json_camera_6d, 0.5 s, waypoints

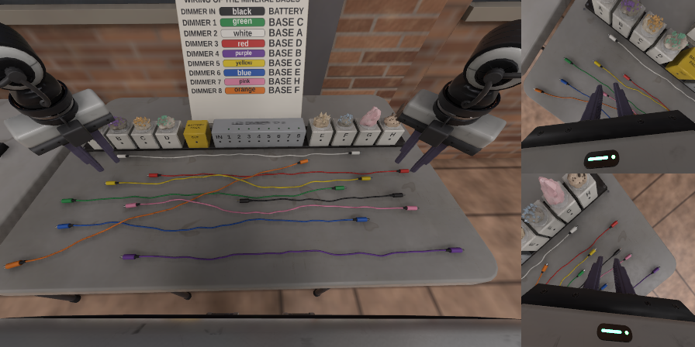R 348 -28 477, 18 45 87, 68 58 -44, 26. L -364 -29 476, -18 44 88, 69 -58 44, 26. Base. Head 0 53. Camera 510, 0 -61 -79
{"right": {"position": [0.348, -0.028, 0.477], "rotation": [0.711, -0.674, 0.201, 0.680, 0.584, -0.443], "gripper": 0.026}, "left": {"position": [-0.364, -0.029, 0.476], "rotation": [-0.702, -0.683, 0.202, 0.689, -0.579, 0.436], "gripper": 0.026}, "base": [0.000, 0.000, 0.000], "head": [0.001, 0.919]}

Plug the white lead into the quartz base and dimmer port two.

{"right": {"position": [0.305, -0.092, 0.572], "rotation": [0.955, -0.287, -0.081, 0.212, 0.844, -0.492], "gripper": 0.026}, "left": {"position": [-0.415, -0.084, 0.564], "rotation": [-0.955, -0.285, -0.083, 0.210, -0.847, 0.488], "gripper": 0.026}, "base": [0.000, 0.000, 0.000], "head": [0.004, 0.919]}
